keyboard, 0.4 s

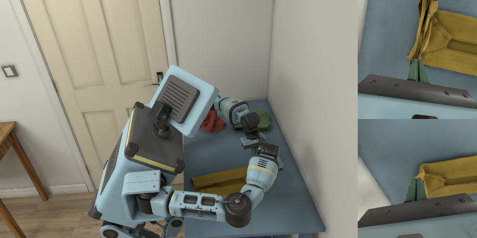R 297 1073 995, 6 98 21, -98 10 -16, 2. L 273 1074 1140, 12 97 -19, -98 9 -15, 2. Base. Camera 1157, -6 57 82, 99 11 0

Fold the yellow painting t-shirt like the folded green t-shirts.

R> a24 r36 s4 i1 l4 x2 L> a23 r36 s4 i1 l4 x2
